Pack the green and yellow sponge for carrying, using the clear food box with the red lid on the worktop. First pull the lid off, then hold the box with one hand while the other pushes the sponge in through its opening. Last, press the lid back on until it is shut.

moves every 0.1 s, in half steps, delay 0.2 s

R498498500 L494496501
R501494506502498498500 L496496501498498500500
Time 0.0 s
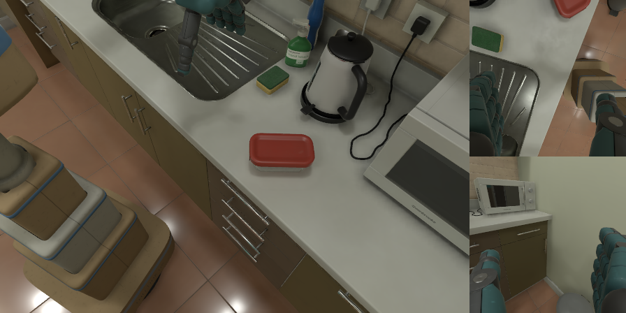C558 R440666219599508509510498400156t500404681i543593684m514593684r486593684l457593684e312635262 L486624411499600501451500413157t500597680i543407683m514407683r486407683l457407683e440559479

R505488515503494495500 L497498497495492503500t500499500i500501500m500501500r500501500l500501500
R515480529505486493500t500506500i500494500m500494500r500494500l500494500 L497500495492484510500t500494500i500506500m500506500r500506500l500506500
R526470550508480488500t500511500i500489500m500489500r500489500l500489500 L495502489487476515500t500488500i500512500m500512500r500512500l500512500
R537458565509474484500t500511500i500489500m500489500r500489500l500489500 L497504486482468519500t500488500i500512500m500512500r500512500l500512500
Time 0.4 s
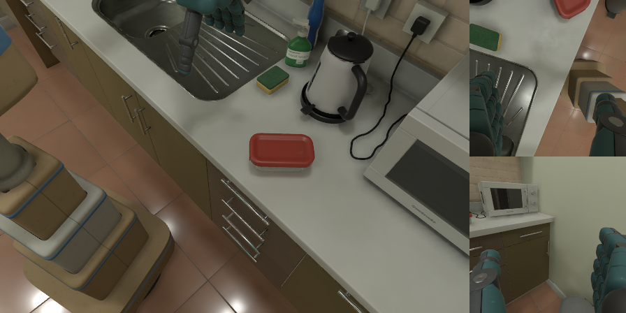C558 R442664222599506513513500401156t500404681i543593684m514593684r486593684l457593684e313635262 L486624410497600498455497411157t500596680i543407684m514407684r486407684l457407684e440559479

R542450577510468481500t500510499i500489500m500489500r500489500l500489500 L498506484478460521500t500490500i500511500m500511500r500511500l500511500
R543446582512464481500t500509499i500489500m500489500r500489500l500489500 L498504482477458524500t500490499i500511500m500511500r500511500l500511500
R542446585512464481500t500509499i500489499m500489499r500489499l500489499 L498502480477458524500t500490500i500504500m500504500r500504500l500504500
R542446585512466481500t500510499i500490499m500490499r500490499l500490499 L499502480479458525500t500497500i500504500m500504500r500504500l500504500
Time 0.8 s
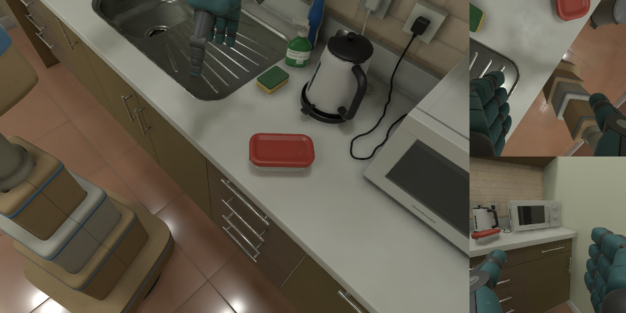C558 R450655238594492533534504406136t500417681i543578684m514578684r486578684l457578684e322637263 L486626407485597481482479404135t500583681i543422684m514422684r486422684l457422684e440563479

R544448584512466481500t500510500i500496500m500496500r500496500l500496500 L501500479479460525500t500497500i500503500m500503500r500503500l500503500
R544446584513466483500t500504500i500496500m500496500r500496500l500496500 L501500479477460526500t500499500i500501500m500501500r500501500l500501500
R544444584511468483500t500504500i500497500m500497500r500497500l500497500 L501500479477458526500t500491501i500503500m500503500r500503500l500503500
R544446584509470486500t500502500i500499500m500499500r500499500l500499500 L501498479479460525500t500498500i500501500m500501500r500501500l500501500
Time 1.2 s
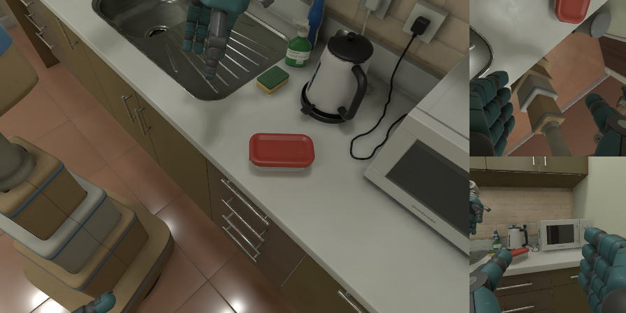C558 R462642260578473557560506420115t500428681i543568684m514568684r486568684l457568684e342638266 L487627401475586456524461411124t500577681i543427684m514427684r486427684l457427684e438567480

R544446584509470486500t500510500i500496500m500496500r500496500l500496500 L502498481479462527500t500494500i500503500m500503500r500503500l500503500
R544446584509470486500t500500499i500499500m500499500r500499500l500499500 L504498481478462530500t500501499i500500499m500500499r500500499l500500499
R546446584509472488500t500507500i500496500m500496500r500496500l500496500 L504498481478462530500t500496500i500502500m500502500r500502500l500502500
R544446586508474490500t500499500i500501500m500501500r500501500l500501500 L504498481478462530500t500502499i500499500m500499500r500499500l500499500
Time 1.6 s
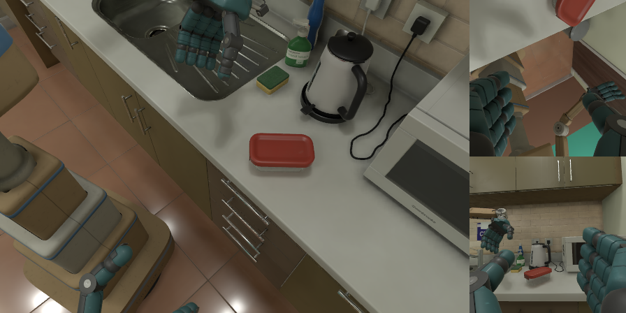C558 R471632277562462569575504435108t500432681i543565683m514565683r486565683l457565683e356637269 L489628397475574438554457428117t500572681i543429684m514429684r486429684l457429684e436569481

R544444586508476490500i500501500m500501500r500501500l500501500 L504498481478462530500
R542444587508476492500 L504498483478462532500
R542444587507478494500 L505498485478464532500
R537446582505480495500 L505498487476464532500t500501500
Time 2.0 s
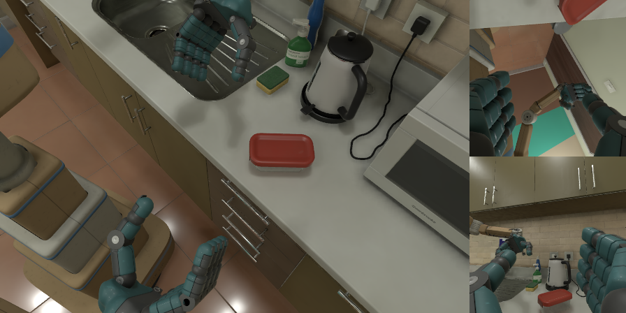C558 R481621296544452576587501451107t500432681i543565683m514565683r486565683l457565683e375631275 L491628392481557420582464455118t500573681i543429684m514429684r486429684l457429684e432575482

R530452571503484497500 L505498487476466532500t500501500
R522464552502488498500 L507498486477466534500
R511476532502492498500 L507498486477466534500
R504484516 L505496487477468534500
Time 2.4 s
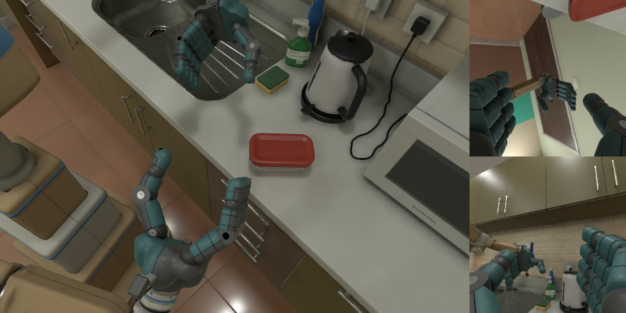C558 R490610315530448580594500465107t500432681i543565683m514565683r486565683l457565683e393621283 L494629389495535407598485489120t500574680i543429684m514429684r486429684l457429684e424583484

L506496488477468534500
L508496490477468536500
L508496492475470536500
R496496501 L508498492475470534500
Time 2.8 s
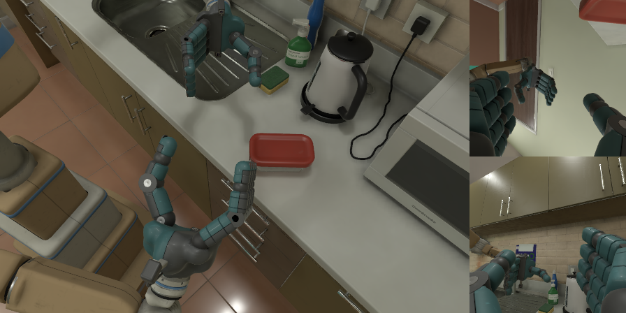C558 R491608317528447580594500467107t500432681i543565683m514565683r486565683l457565683e395619283 L496629386510521403599509512120t500574680i543429684m514429684r486429684l457429684e419588484

L508498492475470534500
L510496491475472536500
L511494493475472536500
L511496493473472537500
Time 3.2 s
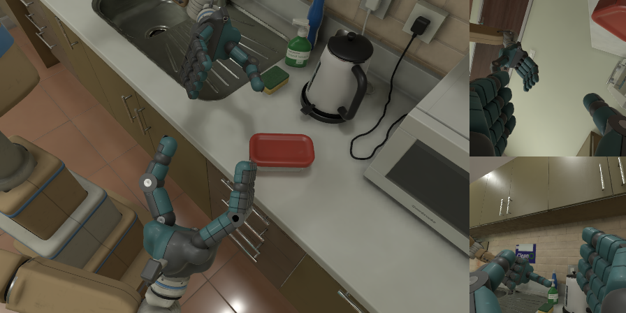C558 R491608317528447580594500467107t500432681i543565683m514565683r486565683l457565683e395619283 L500629384531507405584544531120t500574680i543429684m514429684r486429684l457429684e410597483

L511498493474472539500
L511496493473474537500
L513496493473474537500
L513498493475474536500
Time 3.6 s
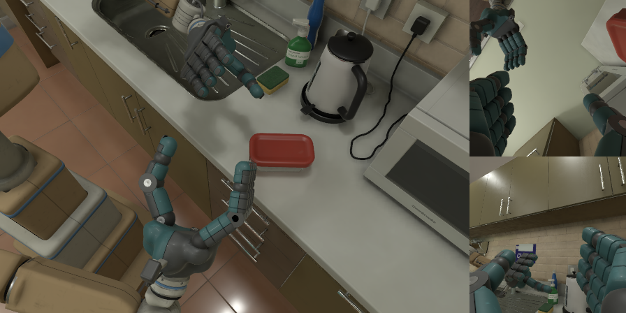C558 R491608317528447580594500467107t500432681i543565683m514565683r486565683l457565683e395619283 L503629383548501412563569535120t500574680i543429684m514429684r486429684l457429684e405602481

L512498491479478533500
L509496494483482526500
L505494497487486517500
L500496500494492510500
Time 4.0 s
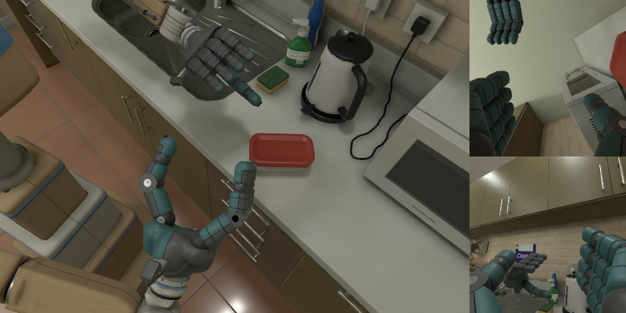C558 R491608317528447580594500467107t500432681i543565683m514565683r486565683l457565683e395619283 L507629381565501424533590530120t500574680i543429684m514429684r486429684l457429684e398610477

L498494500497498503500
L496494501
hold
hold
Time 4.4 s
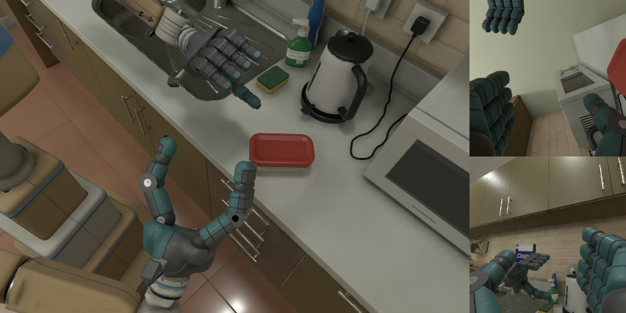C558 R491608317528447580594500467107t500432681i543565683m514565683r486565683l457565683e395619283 L508630381568502426527592527120t500574680i543429684m514429684r486429684l457429684e397612476

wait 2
R491492498
R489492498
hold
R494494499
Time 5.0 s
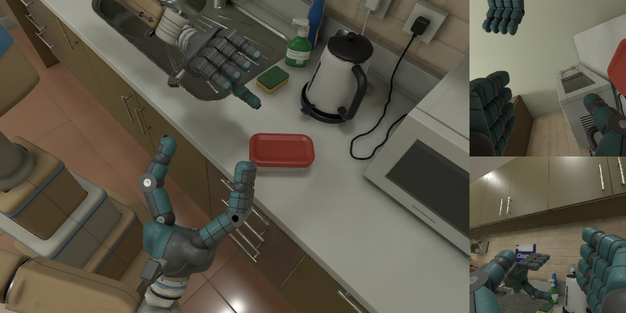C558 R491608317528447580594500467107t500432681i543565683m514565683r486565683l457565683e394620284 L508630381567502426528592527120t500574680i543429684m514429684r486429684l457429684e397612476

hold
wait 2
L502496500497496505500
L510496498487488517500
L517496494478480530500
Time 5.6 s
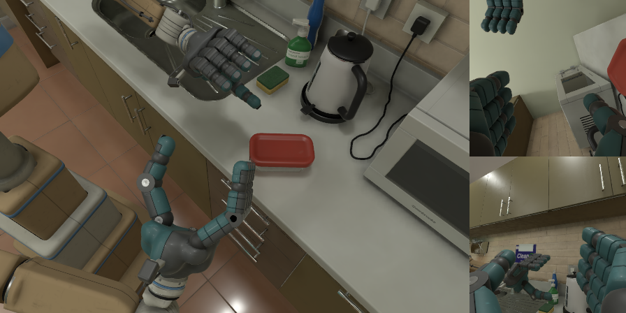C558 R491608317528447580594500467107t500432681i543565683m514565683r486565683l457565683e393620284 L508630381567502426528592527120t500574680i543429684m514429684r486429684l457429684e397612476

L519496494473476537500
L516496496473476535500
L510498500476480528500
L504496501484488518500
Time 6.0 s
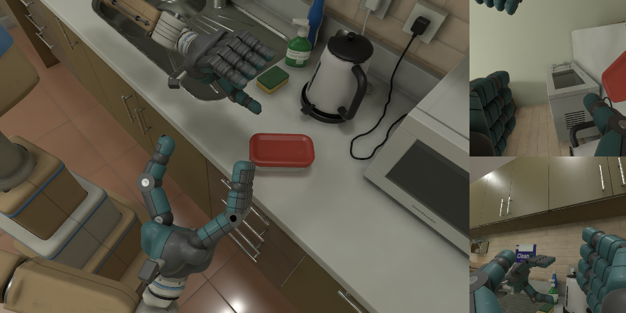C558 R490608317528447580594500467107t500432681i543565683m514565683r486565683l457565683e393620284 L513630380578507437502599513120t500574680i543429684m514429684r486429684l457429684e396619470

hold
L497496503
hold
L496496501500498500500
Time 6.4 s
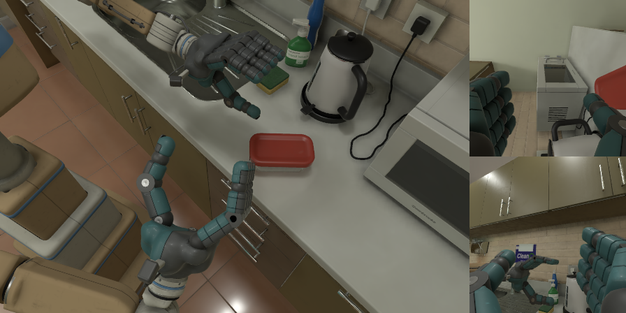C558 R490608317528447580594500467107t500432681i543565683m514565683r486565683l457565683e393620284 L515630380581510443490599503120t500574680i543429684m514429684r486429684l457429684e396620468

hold
L498496498497498503500
L500498500494496508500
L504500499487490517500
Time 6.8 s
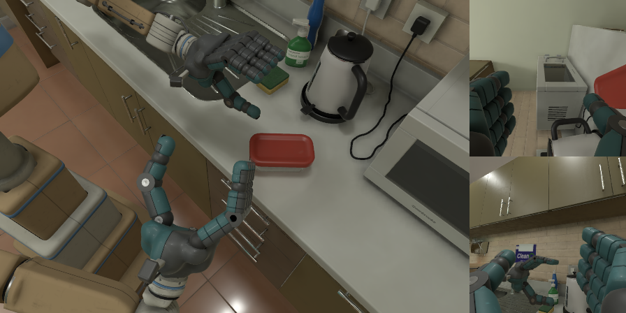C558 R490608317528447580594500467107t500432681i543565683m514565683r486565683l457565683e393620284 L515631380582510444489599503120t500574680i543429684m514429684r486429684l457429684e396621467

L505502497481484525500
L509504494476480530500
L510504491473478535500
L512506491472478537500
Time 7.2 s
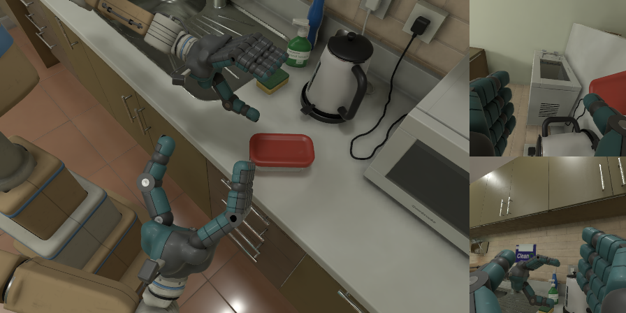C558 R491608317528447580594500466107t500432681i543565683m514565683r486565683l457565683e393620284 L516632379585517450475596489120t500574680i543429684m514429684r486429684l457429684e397625463

L513508493472476537500
L513510493473476535500
L515512493475476534500
L516514490475476536500
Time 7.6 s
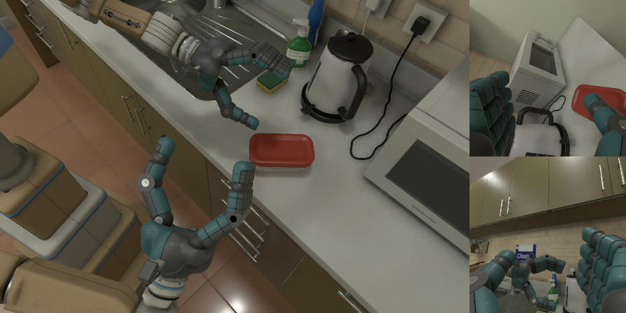C558 R491608317528447580594500466107t500432681i543565683m514565683r486565683l457565683e393620284 L520635378587531461454580462120t500574680i543429684m514429684r486429684l457429684e402630456

L518516490475476536500
L518516490475474536500
L518514490475474536500
L519514492477472536500
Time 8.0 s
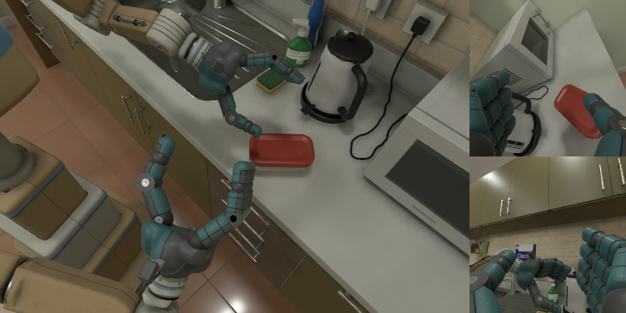C558 R491608317528447580594500466107t500432681i543565683m514565683r486565683l457565683e393620284 L524639377583546469445560441120t500574680i543429684m514429684r486429684l457429684e410632450

L517512492479470535500
L517510492481470535500
L517508492481470535500
L515506493483468535500
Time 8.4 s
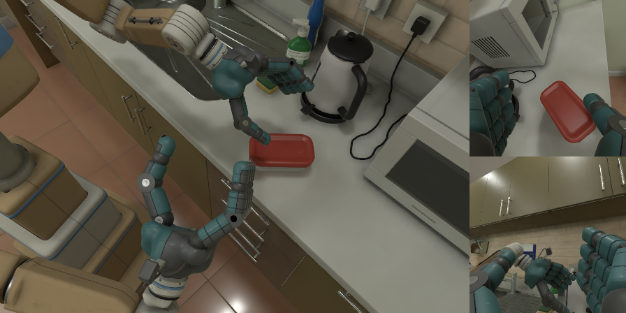C558 R491608317528447580594500466107t500432681i543565683m514565683r486565683l457565683e393621284 L528644375573565478450529418120t500574680i543429684m514429684r486429684l457429684e426631440

R494494501 L511504493483466535500
L509502494485466532500
L507500494487466532500
L505498495488468529500
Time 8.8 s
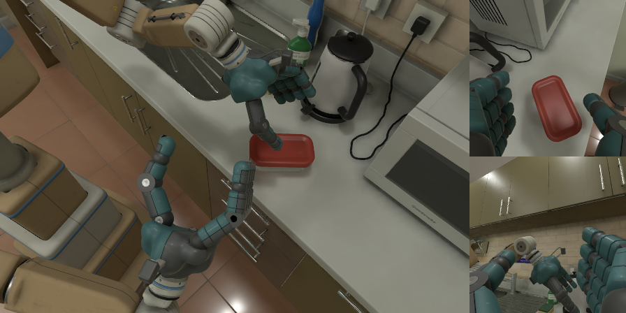C558 R491608317528447580594500466107t500432681i543565683m514565683r486565683l457565683e393621284 L532646374560578484466508406120t500574680i543429684m514429684r486429684l457429684e436628434

L505496497489472525500
L502496498494482518500
L500496498496490511500
L498496498499494504500
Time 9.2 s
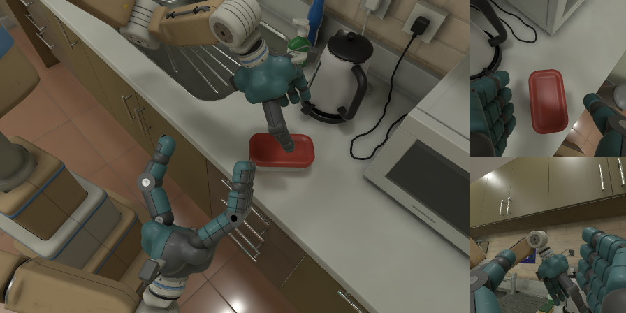C558 R491608317528447580594500466107t500432681i543565683m514565683r486565683l457565683e393621284 L534647373544589490493492401120t500574680i543429684m514429684r486429684l457429684e448622426

hold
hold
hold
hold
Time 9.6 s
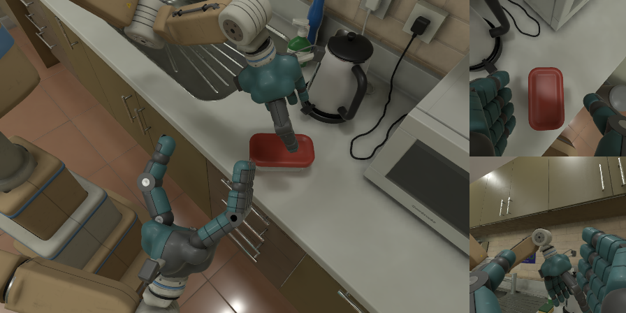C558 R491608317528447580594500466107t500432681i543565683m514565683r486565683l457565683e393621284 L534647373541591491497491400120t500574680i543429684m514429684r486429684l457429684e449622426

L496494501
L494494499
L494494499
hold
hold
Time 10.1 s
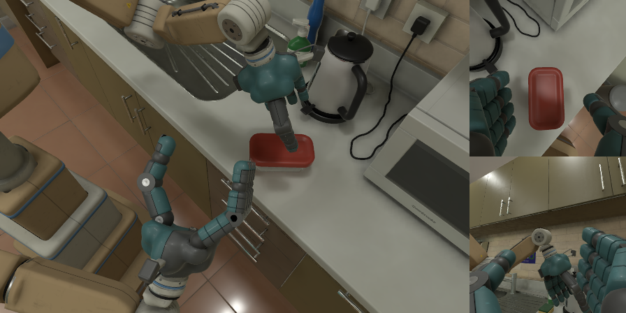C558 R491608317528447580594500467107t500432681i543565683m514565683r486565683l457565683e393621284 L533647373541591491497491400120t500574680i543429684m514429684r486429684l457429684e448622426

L498504498501500506500
L498514498503500512500t500498500i500502500m500502500r500502500l500502500
L499528496504502520500t500496500i500501500m500501500r500501500l500501500
L501544496506502527500t500498500i500502500m500502500r500502500l500502500
L501556494508500535500t500496500i500502500m500502500r500502500l500502500
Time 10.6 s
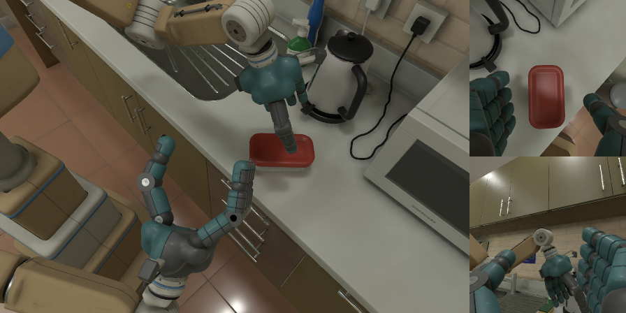C558 R491608317528447580594500466107t500432681i543565683m514565683r486565683l457565683e393621284 L533650373535593492497492400119t500574680i543429684m514429684r486429684l457429684e451620423

L499560494510500537500t500501500i500501500m500501500r500501500l500501500
R494496499500498500500 L497558495509502531500t500501500
L495554497507502523500t500501500
L496546499503500514500
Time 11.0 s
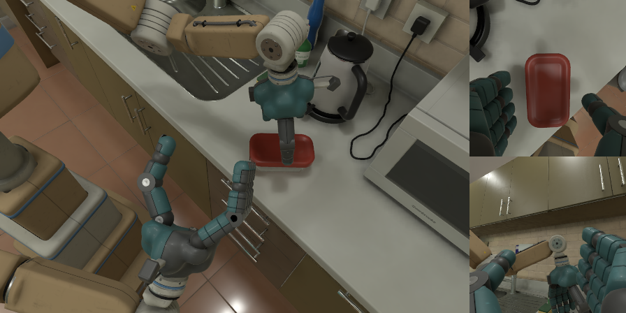C558 R491608317529447580594500466107t500432681i543565683m514565683r486565683l457565683e393621284 L534661372512599497498497400115t500571680i543431683m514431683r486431683l457431683e456617414

L496536499501500506500
L496522499
L496510499
hold
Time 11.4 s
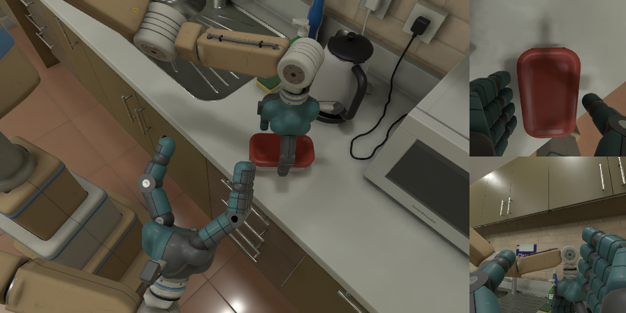C558 R491608317528447580594500467107t500432681i543565683m514565683r486565683l457565683e393621284 L533674372499600500497500400116t500572680i543431683m514431683r486431683l457431683e459615407

hold
hold
hold
hold
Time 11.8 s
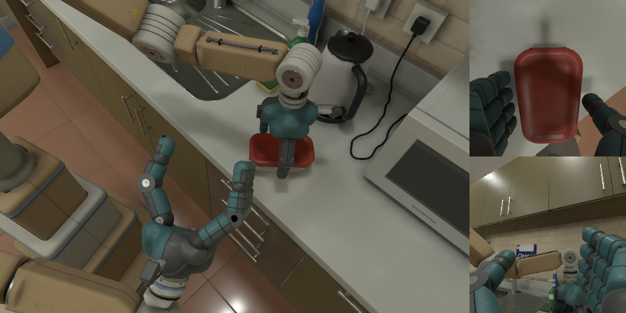C558 R491608317528447580594500467107t500432681i543565683m514565683r486565683l457565683e393621284 L533675372500600500497500400116t500572680i543431683m514431683r486431683l457431683e458615407

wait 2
Lt500495500i500506500m500506500r500506500l500506500
Lt500489500i500511500m500511500r500511500l500511500
Lt500488500i500512500m500512500r500512500l500512500
Lt500488500i500512500m500512500r500512500l500512500
Lt500489500i500505500m500505500r500505500l500505500
Lt500495500i500501500m500501500r500501500l500501500
Lt500486500i500504500m500504500r500504500l500504500
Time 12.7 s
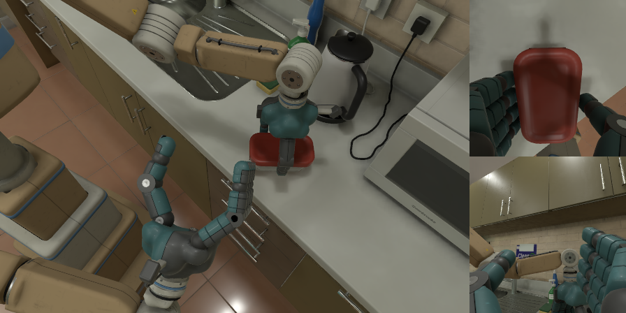C558 R491608317528447580594500467107t500432681i543565683m514565683r486565683l457565683e393621284 L533675372500600500497500400094t500562680i543442683m514442683r486442683l457442683e458615407

Lt500478499i500508500m500508500r500508500l500508500
Lt500478499
Lt500476498i500512500m500512500r500512500l500512500
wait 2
L496488499
L496478499
L493460497496506499500
L490446492491512498500
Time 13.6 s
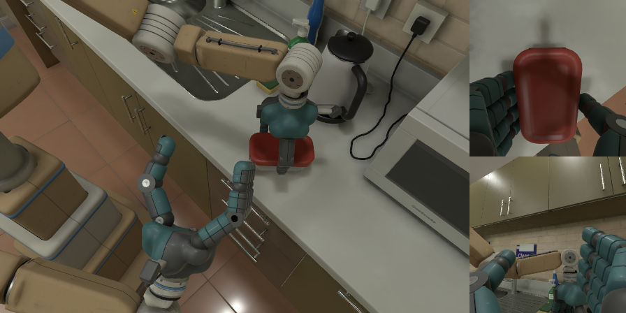C558 R491608317528447580594500467107t500432681i543565683m514565683r486565683l457565683e393621284 L533674372499600500497500400092t500560680i543443684m514443684r486443684l457443684e458615407

L485434487485522497500
L482428484481530496500
L477424481476536495500
L474420475474540496500
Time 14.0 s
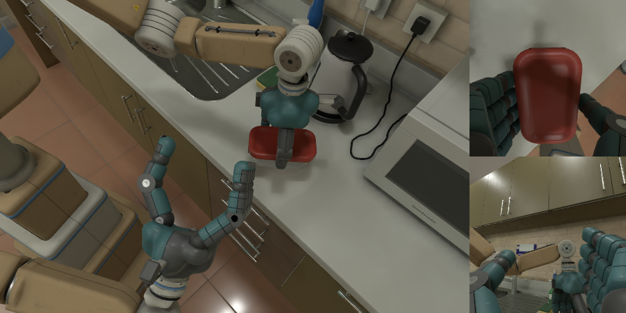C558 R491608317528447580594500467107t500432681i543565683m514565683r486565683l457565683e393621284 L531662369501600491485491402092t500560680i543443684m514443684r486443684l457443684e459614413

L471420474476542493500
L468420475477544491500
L466422475477544491500
L466422475477544491500
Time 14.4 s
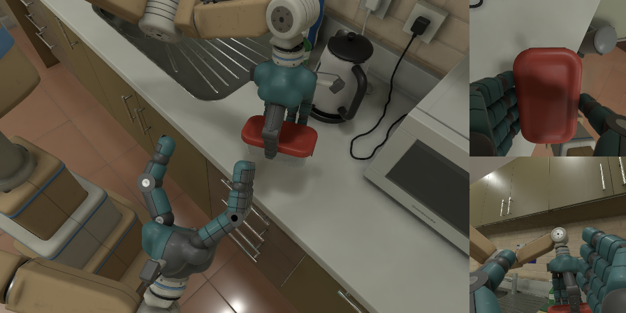C558 R491608317528447580594500467107t500432681i543565683m514565683r486565683l457565683e393620284 L526646364501596473455476414092t500560680i543443684m514443684r486443684l457443684e460610423

L464420475479544490500
L463420473481544488500
L463424473481544488500
L463426473480544486500
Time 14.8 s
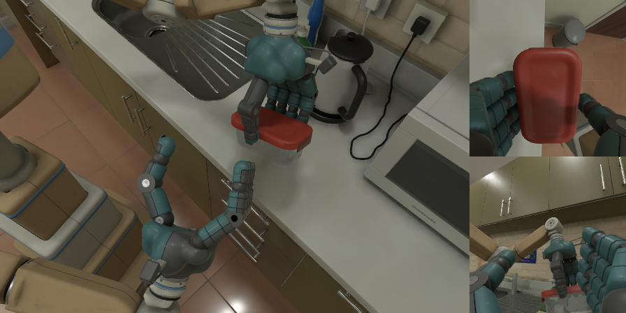C558 R491608317528447580594500467107t500432681i543565683m514565683r486565683l457565683e393620284 L520631359497592460431470435092t500560680i543443684m514443684r486443684l457443684e462607428

L465428471480542486500
L467430471480542484500
L465432471478542484500
L465436473478540484500
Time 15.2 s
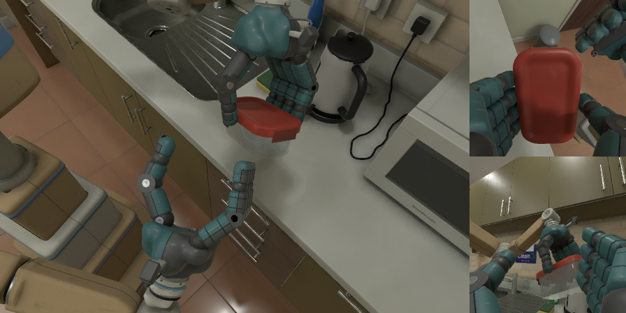C558 R491608317528447580594500467107t500432681i543565683m514565683r486565683l457565683e393620284 L513616352492586449410471466092t500560680i543443684m514443684r486443684l457443684e464601431

L465436473478540483500
L465440473478538483500
L467444471478536483500
L469450470478534483500
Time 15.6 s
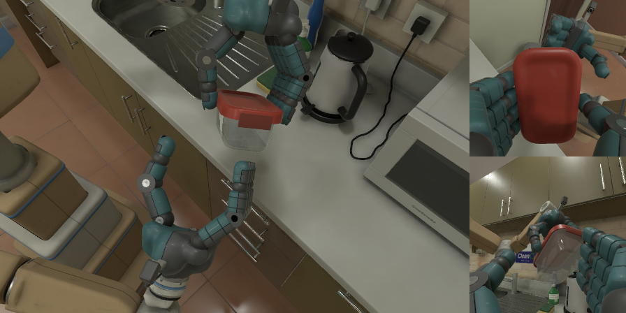C558 R491608317528447580594500467107t500432681i543565683m514565683r486565683l457565683e393620284 L506602346484578439402481501092t500560680i543443684m514443684r486443684l457443684e467597431

L469466470482528486500
L473486469488520491500
L476504465490512494500
Rt500502500i500497500m500497500r500497500l500497500 L479518464
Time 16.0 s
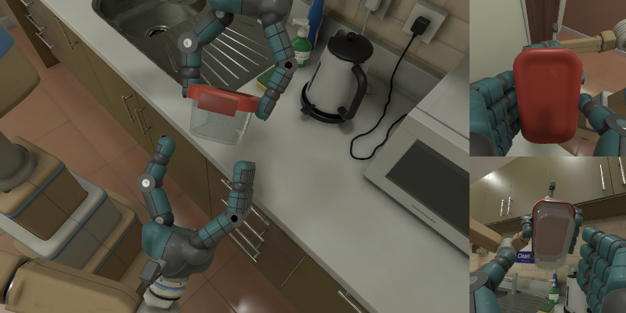C558 R491608317528447580594500467107t500432681i543565683m514565683r486565683l457565683e393620284 L500592339477570433404496528092t500560680i543443684m514443684r486443684l457443684e468595429

Ri500499500m500499500r500499500l500499500 L485524469
Rt500509500i500496500m500496500r500496500l500496500 L488524472500500500500
Rt500504500 L489516480
Rt500507500i500496500m500496500r500496500l500496500 L491508490
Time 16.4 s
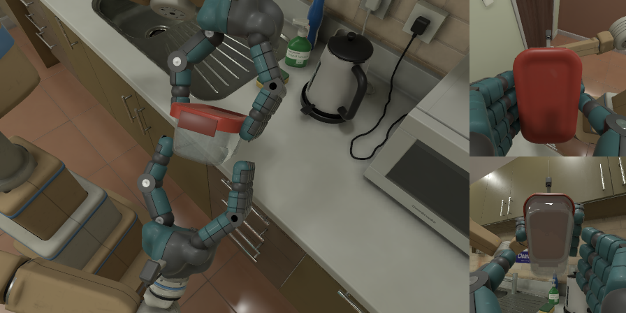C558 R491608317528447580594500467106t500433681i543564683m514564683r486564683l457564683e393620284 L496596332475568431406499533092t500560680i543443684m514443684r486443684l457443684e467601423

R492494502t500500499i500498500m500498500r500498500l500498500
Rt500499500 L496498499
hold
hold
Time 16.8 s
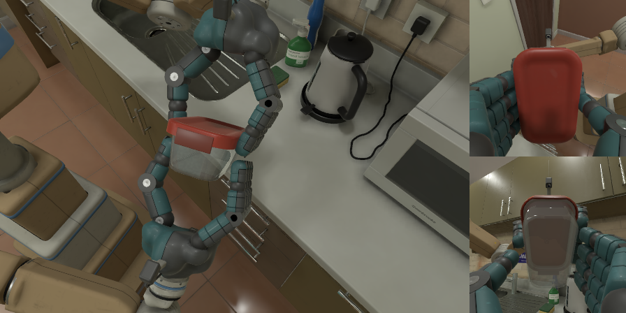C558 R491608317528447580594500467097t500438680i543561683m514561683r486561683l457561683e393621284 L495599329475568431406499534092t500560680i543443684m514443684r486443684l457443684e466604420

Rt500503500i500497500m500497500r500497500l500497500
Rt500509500i500491500m500491500r500491500l500491500
Rt500512500i500488500m500488500r500488500l500488500
Rt500512500i500488500m500488500r500488500l500488500
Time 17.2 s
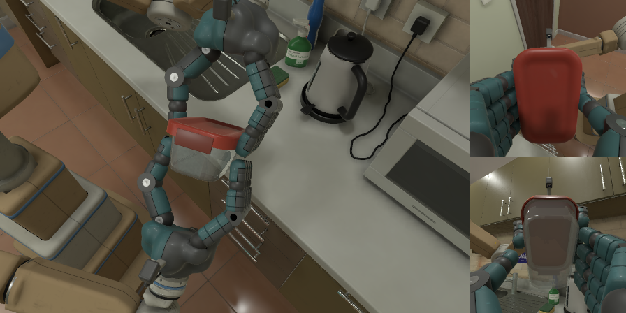C558 R491608317528447580594500467096t500438680i543559683m514559683r486559683l457559683e393621284 L495599329475568431406499534092t500560680i543443684m514443684r486443684l457443684e466604420

Rt500512500i500488500m500488500r500488500l500488500
Rt500512500i500502500m500501500r500499500l500489500
Rt500503500i500499500m500499500r500499500l500499500
Rt500510498i500497499m500496499r500497499l500497499
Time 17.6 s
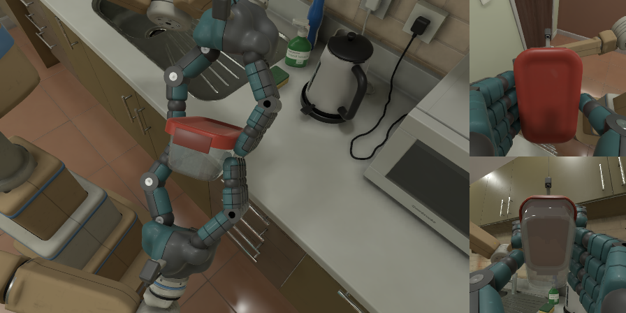C558 R491608317528447580594500467072t500449681i543547684m514547684r486547684l457547684e393621284 L494599329474568431406499534092t500561680i543444684m514444684r486444684l457444684e466604420

Rt500517497i500491499m500491499r500491499l500491499
Rt500518497i500490499m500490499r500490499l500490499
Rt500521496i500487499m500487499r500487499l500487499
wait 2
Ri500488498m500488498r500488498l500488498 L499492504
L500486508
L503482514
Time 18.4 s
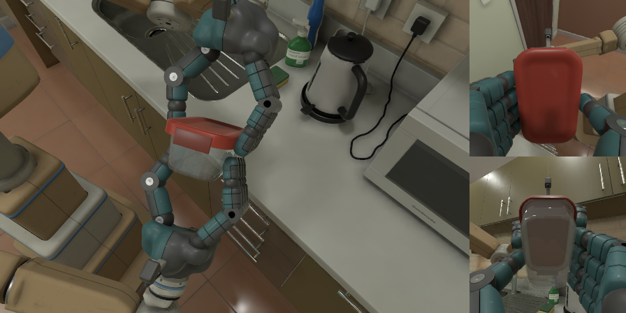C558 R491608317528447580594500467069t500452680i543547684m514547684r486547684l457547684e393621284 L495599329475568431406499534092t500561680i543444684m514444684r486444684l457444684e466604420

L504478518
L505474521
L506472525
L506472525
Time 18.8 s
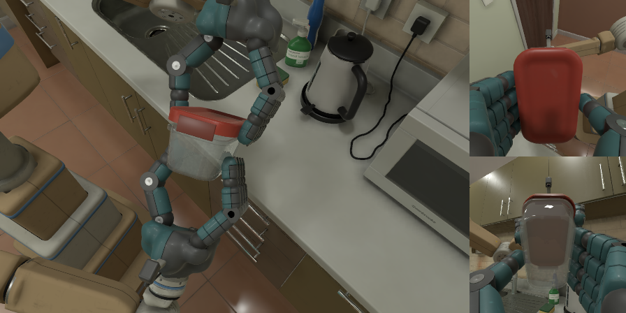C558 R491608317528447580594500467069t500451680i543546683m514546683r486546683l457546683e393621284 L496595333475568431406500534092t500561680i543444684m514444684r486444684l457444684e467600424

L505474521
L500484510
hold
L496496499
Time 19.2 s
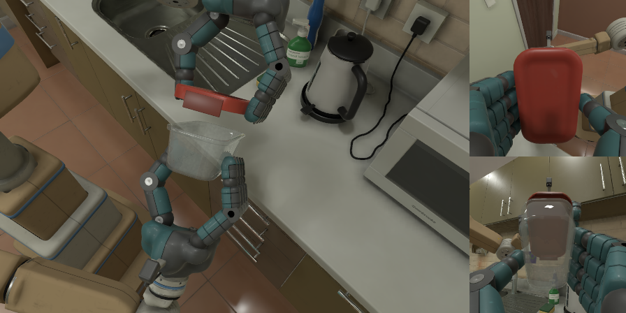C558 R491608317528447580594500467069t500451680i543546683m514546683r486546683l457546683e393621284 L498591337475568431406499534092t500561680i543444684m514444684r486444684l457444684e469595428

hold
hold
L501502506501496506500
L509508514505490511500
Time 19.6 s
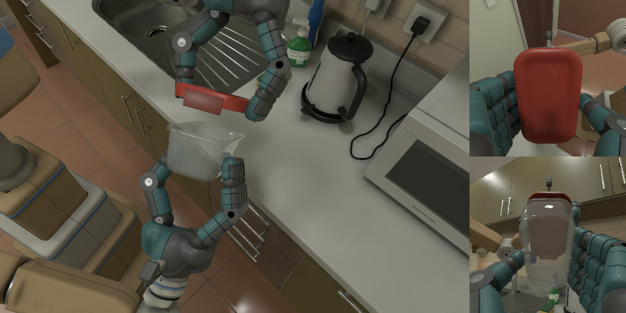C558 R491608317528447580594500467069t500451680i543546683m514546683r486546683l457546683e393621284 L498591337475568431406499534092t500561680i543444684m514444684r486444684l457444684e469595428

L522516526508482519500
L533524538510476526500
L542534548514468534500
L549542553517462537500
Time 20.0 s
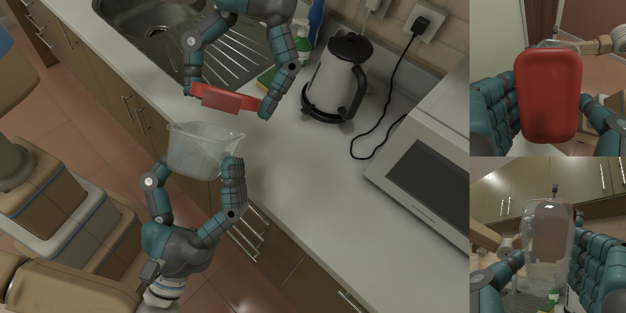C558 R491608317528447580594500467069t500451680i543546683m514546683r486546683l457546683e393621284 L502594342474568432404487524092t500561680i543444684m514444684r486444684l457444684e468595430

L550548550520458534500
L549556546523458530500
L541572538525458527500
L533586527528460524500
